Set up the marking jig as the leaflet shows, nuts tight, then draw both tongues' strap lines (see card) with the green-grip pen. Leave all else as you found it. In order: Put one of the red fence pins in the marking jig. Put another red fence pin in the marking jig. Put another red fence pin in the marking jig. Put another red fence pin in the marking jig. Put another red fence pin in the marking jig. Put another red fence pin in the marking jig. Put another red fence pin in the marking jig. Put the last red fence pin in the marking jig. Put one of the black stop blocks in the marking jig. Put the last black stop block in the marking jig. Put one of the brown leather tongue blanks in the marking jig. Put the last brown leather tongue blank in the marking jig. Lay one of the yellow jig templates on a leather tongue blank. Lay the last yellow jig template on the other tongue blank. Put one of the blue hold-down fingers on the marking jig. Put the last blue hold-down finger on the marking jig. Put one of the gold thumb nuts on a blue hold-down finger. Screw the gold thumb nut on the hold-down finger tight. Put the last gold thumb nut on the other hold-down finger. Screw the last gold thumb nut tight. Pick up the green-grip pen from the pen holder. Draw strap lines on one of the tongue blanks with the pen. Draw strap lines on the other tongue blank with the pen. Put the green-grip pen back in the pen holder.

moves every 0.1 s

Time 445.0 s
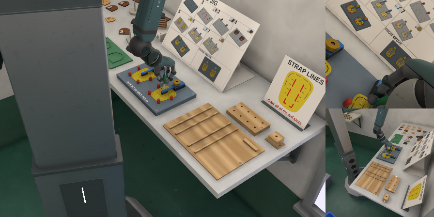C542 R503733545500600500582500558002t515538624i524552625m506557625e498594536

R500502500
R500501500
hold
hold
R503500502
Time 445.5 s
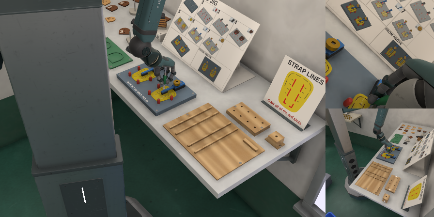C542 R503733545500600500582500558002t515538624i524552625m506557625e498595536

R506500504
R508500506
R508500506
R507500505
R507500505
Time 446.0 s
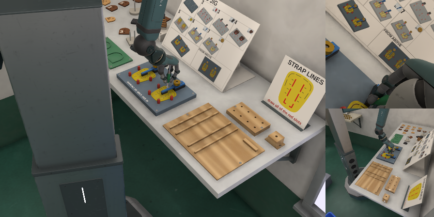C542 R507733547500600500582500558002t515538624i524552625m506557625e498594536

R505500503
R503500502
R500499500
R497497498
R497489498
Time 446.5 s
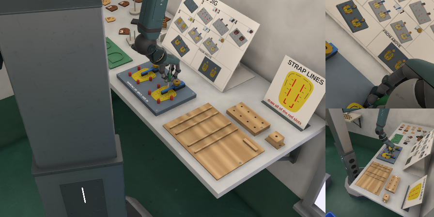C542 R508732548500600500582500558002t515538624i524552625m506557625e498593536

R499482496500501500500
R500484481500505500500
R500489467500508500500
R500494466500508500500
R500497474500507500500t500509497m500492496
